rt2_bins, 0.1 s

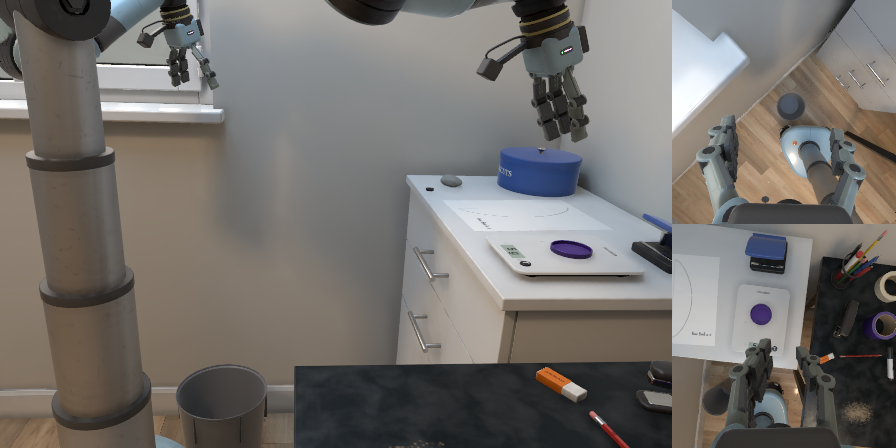R 464 -576 1058, 30 -26 -92, -59 -81 3, 33. L 405 241 1057, 30 1 -95, 0 -100 -1, 104. Camera -352 -830 1181, 72 61 -33, 65 -76 3

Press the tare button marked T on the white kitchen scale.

0 128 128 125 128 128 128 175 128 128 125 128 128 128 0
